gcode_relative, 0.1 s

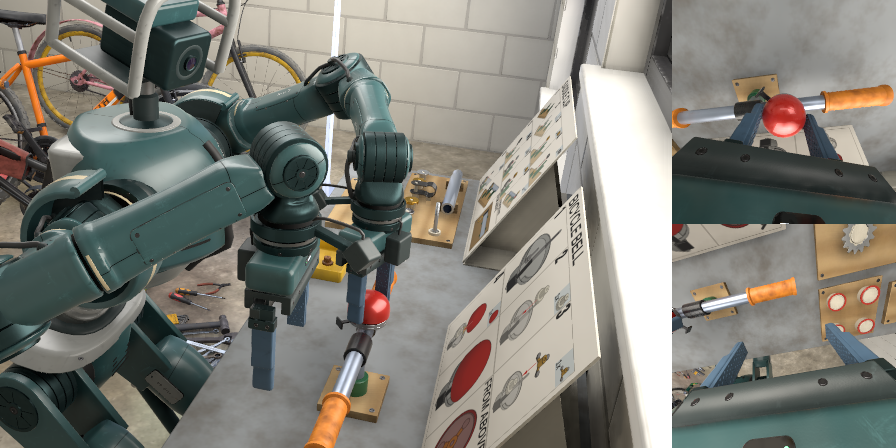R 355 -369 184, 0 0 -100, 0 -100 0, 110. L 413 -143 114, 1 -1 -100, 36 93 0, 57. Base. Camera 537 -1032 656, -18 88 -43, 97 23 6

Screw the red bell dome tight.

T2 G91 G1 X0.0 Y0.0 Z0.0 A0.2 B0.0 C-4.1 S45.4
